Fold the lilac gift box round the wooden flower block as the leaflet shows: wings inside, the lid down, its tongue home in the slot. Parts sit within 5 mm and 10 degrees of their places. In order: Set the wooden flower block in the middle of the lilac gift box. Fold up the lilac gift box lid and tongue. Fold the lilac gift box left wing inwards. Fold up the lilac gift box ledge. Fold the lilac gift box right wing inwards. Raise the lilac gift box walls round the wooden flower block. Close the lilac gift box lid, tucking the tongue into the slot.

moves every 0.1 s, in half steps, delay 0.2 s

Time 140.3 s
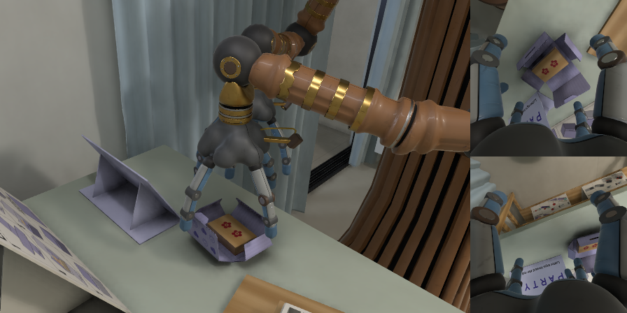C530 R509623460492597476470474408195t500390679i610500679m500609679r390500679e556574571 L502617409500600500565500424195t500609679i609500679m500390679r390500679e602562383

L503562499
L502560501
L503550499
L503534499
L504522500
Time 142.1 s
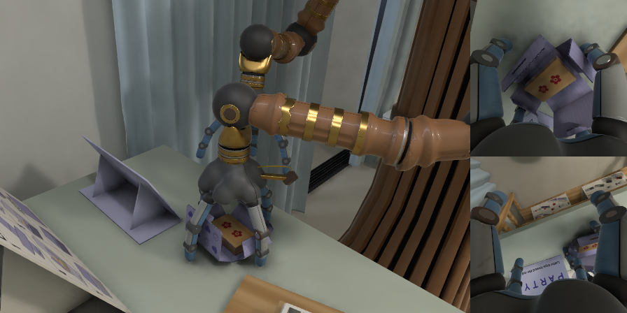C530 R509623460492597476470474408195t500390679i610500679m500609679r390500679e556574571 L502636409500600500564500423159t500589684i599500681m500410684r401500681e604566387

Lt500489500i494500500m501518501r506500500
Lt500491499i494500500m501516500r506500500
Lt500494498i494500499r506500499
Lt500496497i494500499r505500499
Lt500494497i494500499r505500499
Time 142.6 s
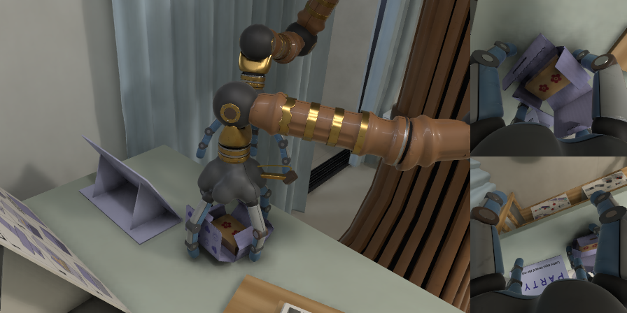C530 R509623460492597476470474408195t500390679i610500679m500609679r390500679e556574571 L502636409499600501564501423131t500576685i591500681m500425685r410500681e604566386

Lt500493497i494500499r506500499
R503498495 Lt500489496
R502496483500502500500 L505500498t500487495
R503494474 L504496497t500485495i498500500
R503494470500502500500 L503494499t500484495m501507500
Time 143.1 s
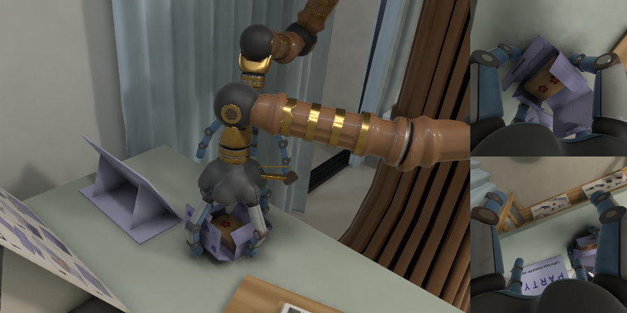C530 R509623460492597476470474408195t500390679i610500679m500609679r390500679e556574571 L502636409499600501564502423116t500565680i581500679m501430685r419500679e605566386

R502494471 L502492501m500509500
R501492473 Lt500492500m500511499
R502494479 Lt500499503
L503496499t500506505
Lt500510504
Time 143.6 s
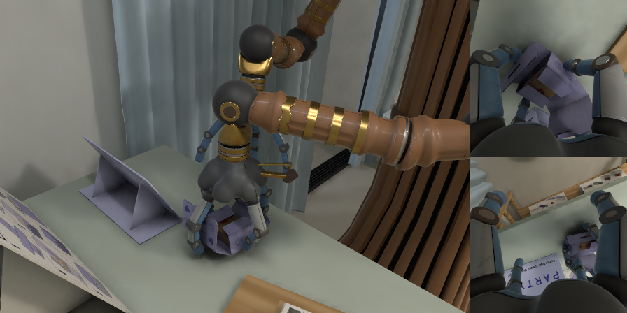C530 R509622453492597476469474408195t500390679i610500679m500609679r390500679e555577563 L502635409500600501564500423104t500552676i580500679m501429685r420500679e604566386

Lt500511502m500510499
R503498499
hold
Lt500489495m500506499
R504498497 Lt500487495m500508499
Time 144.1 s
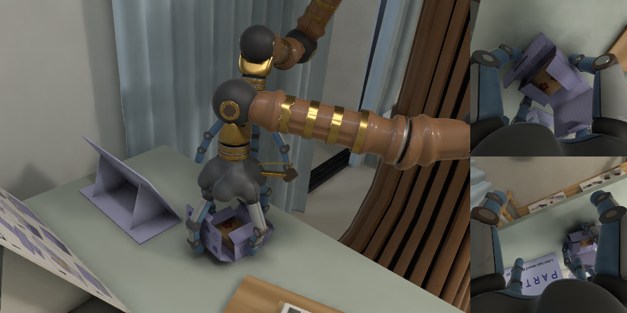C530 R509622451492597476469474408195t500390679i610500679m500609679r390500679e555577562 L502635409500600500564500423108t500566682i580500679m501439684r420500679e604565386

Lt500485495m500509499
Lt500484495m500511499
Lt500484496m500512498
Lt500485498
Lt500503503i492500500r508500500
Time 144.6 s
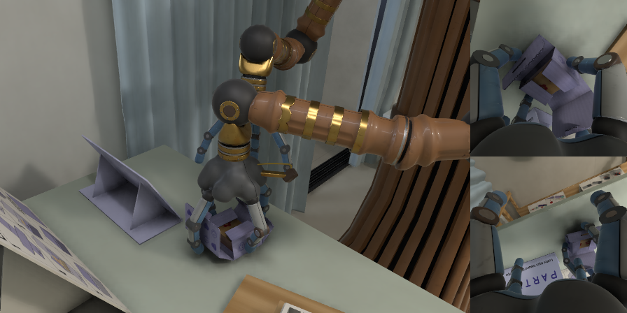C530 R509622451492597476469474408195t500390679i610500679m500609679r390500679e555577561 L502635409500600500564500423101t500560678i580500679m501439684r420500679e604565386

Lt500507504i484500500r515500500
Lt500509504r515500501
Lt500503501i487500500m500511498r515500499
Lt500496499i488500500m500509498r515500499
Lt500488495i488499500r515500498
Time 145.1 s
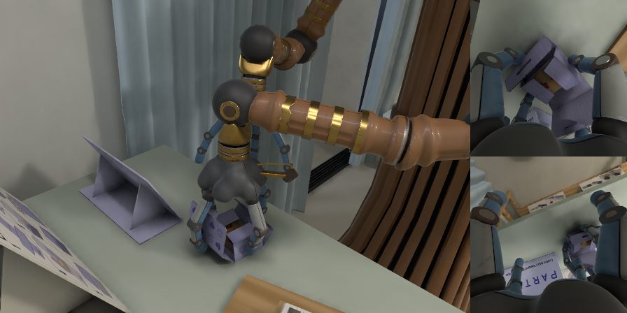C530 R509622451492597476469474408195t500390679i610500679m500609679r390500679e555577562 L502635409500600500564500423103t500566681i568500679m501443684r431500679e604565386

Lt500487495i488499500r512500499
Lt500485495i489499500m500508499r507500500
hold
hold
hold
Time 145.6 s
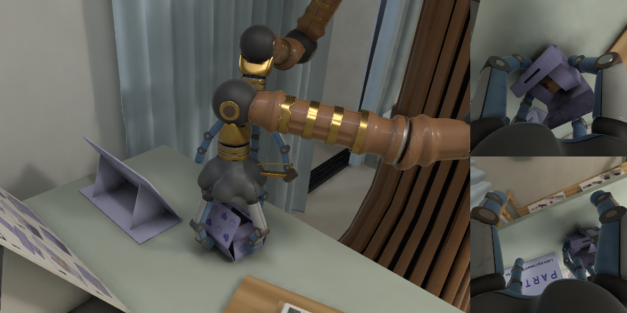C530 R509622451492597476469474408195t500390679i610500679m500609679r390500679e555577562 L502635409500600500564500423101t500563678i554499680m502442683r446499678e604565386

hold
hold
hold
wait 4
L503496499t500498502e495494493
Lt500496503
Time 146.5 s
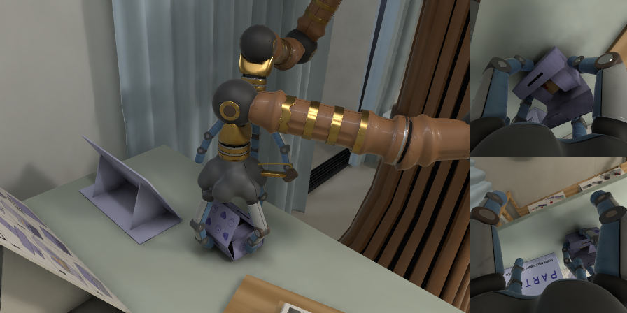C530 R509622451492597476469474408195t500390679i610500679m500609679r390500679e555577562 L502635409500600500564500423101t500561678i552498680m502441684r446499679e604565386

L501496498t500494503
Lt500490501
Lt500487498
Lt500485495
hold
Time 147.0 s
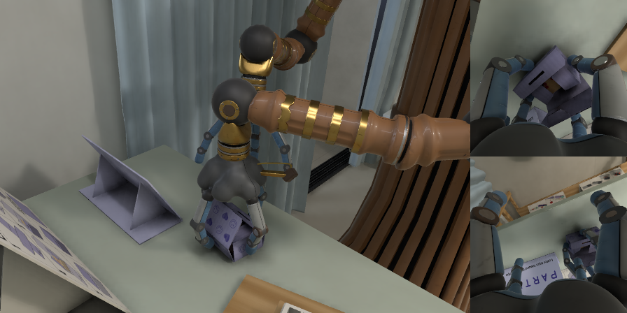C530 R509622451492597476469474408195t500390679i610500679m500609679r390500679e555577561 L502635409500600500564500423101t500563682i552499680m502442684r446500679e604565385

hold
L503496499
L504496500
hold
hold
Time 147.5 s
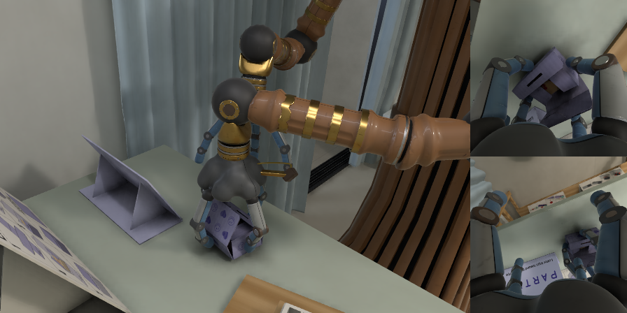C530 R509622451492597476469474408195t500390679i610500679m500609679r390500679e555577561 L502634408500600500564500423100t500559679i552498680m502439684r446499679e604565385

hold
Lt500502500i486503498r510501500
Lt500503499
Lt500503499i488502498
Lt500499499i491499498r508499499
Lt500494499i492497498m501511498r507498499
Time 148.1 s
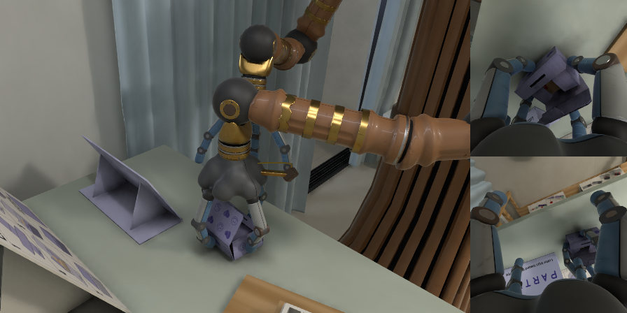C530 R509622451492597476469474408195t500390679i610500679m500609679r390500679e555577561 L502634409500600500564500423101t500562679i548501680m501442684r449501680e604565385

Lt500491499i492496498m501510498
hold
Lt500496501
Lt500495501i492498498
Lt500494501m501512498
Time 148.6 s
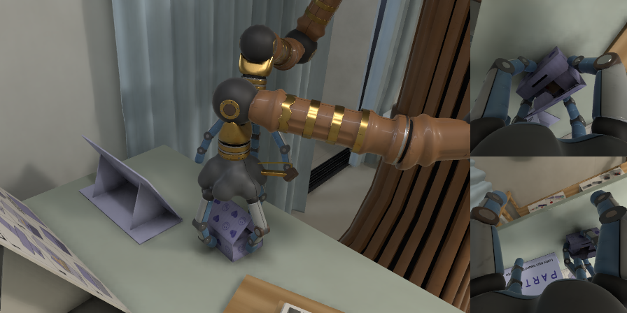C530 R509622451492597476469474408195t500390679i610500679m500609679r390500679e555577561 L502634409500600500564500423100t500561678i547501680m501442684r451500680e604565385

Lt500492500
Lt500491498
R501498498 Lt500490497
R496498486
R490498476
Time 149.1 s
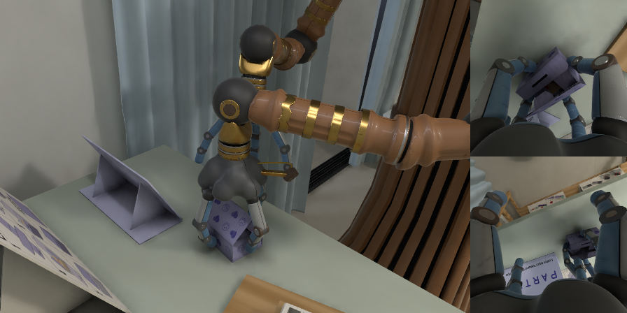C530 R509622451492597476469474408195t500390679i610500679m500609679r390500679e555577561 L502634409500600500564500423100t500561680i547500680m501441684r451500681e604565385

R487498473
R487500477e497508467
R494504486
R501510494
R503512499499502502500
